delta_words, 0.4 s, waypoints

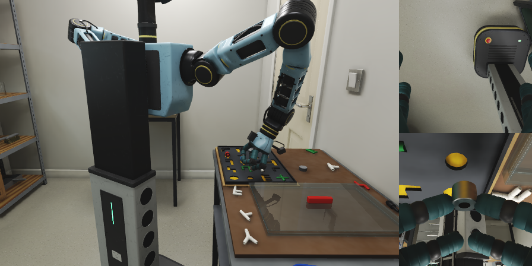R 165 364 801, -48 87 -6, 12 0 -99, 14, tips 19 -16 108, 19 14 108, -19 10 105, -19 -10 105. L -274 177 1341, 0 100 0, 86 0 -51, 112, tips 19 66 131, 19 -66 131, -19 -66 131, -19 66 131. Base. Camera 430, 0 29 96, 100 -1 0

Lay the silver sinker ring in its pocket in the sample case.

R left 2 down 16 away 9 ccw 2 close 14t500504498i500495497m500500500r500500500 L near 1 B500500500
